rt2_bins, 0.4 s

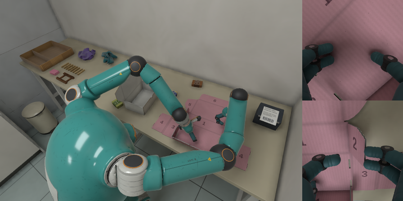R 619 -257 64, 0 1 -100, 35 -94 -1, 35, tips 0 -27 129, 12 25 130, -12 24 129. L 477 -146 15, 37 -12 -92, -44 -89 -6, 60, tips 0 38 137, 12 -38 139, -12 -38 139. Base. Camera 19 -471 855, 38 59 -71, 78 -61 -10

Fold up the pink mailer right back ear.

0 129 128 128 127 128 129 190 128 128 128 128 128 128 128 128 128 128 128 128 128 128 128 126 128 128 128 128 128 128 128 128 128 128 128 128
